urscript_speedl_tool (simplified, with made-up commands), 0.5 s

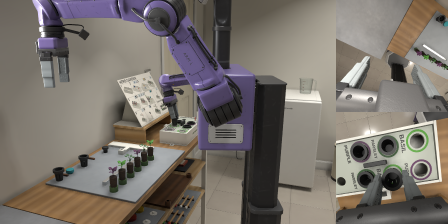R 33 477 1818, 24 96 -10, -38 0 -93, 44. L -326 129 912, 0 100 0, 7 0 100, 94. Base. Camera 613, 0 24 97, 100 1 0

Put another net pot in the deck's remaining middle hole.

right: speedl(in_tool([-0.010, 0.000, 0.030, 0.00, 0.00, 0.00]), a=5)
right: rq_move(146)
left: speedl(in_tool([0.000, 0.000, 0.000, 0.00, 0.00, 0.00]), a=5)
left: rq_move(0)
set_base([0.000, 0.000, 0.000])
